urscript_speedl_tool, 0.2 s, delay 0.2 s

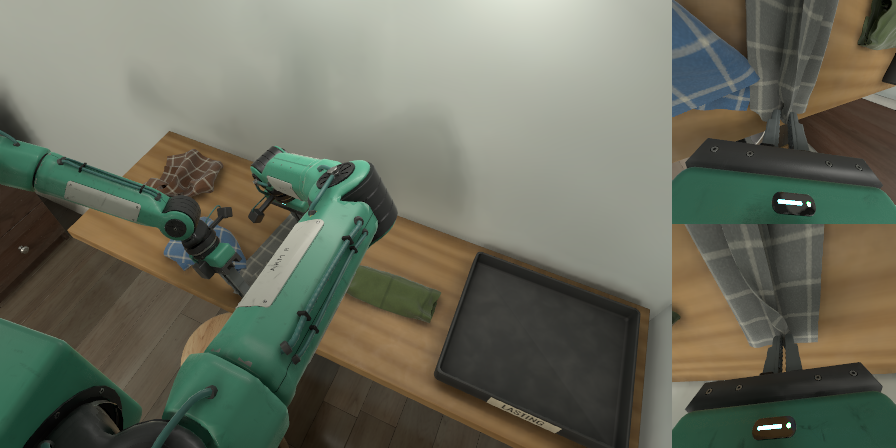R -79 900 684, 24 97 10, -84 15 51, 6. L -205 894 489, 48 82 -30, 69 -57 -44, 12. Base. Camera 927, 0 80 60, 100 0 0

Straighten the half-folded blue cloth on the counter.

speedl(in_tool([-0.001, 0.013, -0.004, 0.00, 0.00, 0.00]), a=5) # right
rq_move(191) # right
speedl(in_tool([0.005, -0.003, -0.011, 0.00, 0.00, 0.00]), a=5) # left
rq_move(202) # left
set_base([0.000, 0.000, 0.00])
